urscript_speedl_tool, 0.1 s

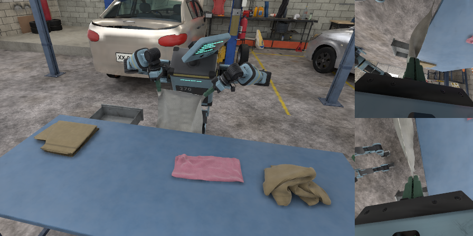R -98 519 1214, 17 99 -3, -20 1 -98, 2. L 180 523 1160, -68 72 14, -17 3 -98, 2. Base. Camera 1588, 1 51 86, 100 -2 0

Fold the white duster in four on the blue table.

speedl(in_tool([0.000, 0.000, 0.000, 0.00, 0.00, 0.00]), a=5) # right
rq_move(255) # right
speedl(in_tool([0.000, 0.000, 0.000, 0.00, 0.00, 0.00]), a=5) # left
rq_move(255) # left
set_base([0.000, 0.000, 0.00])
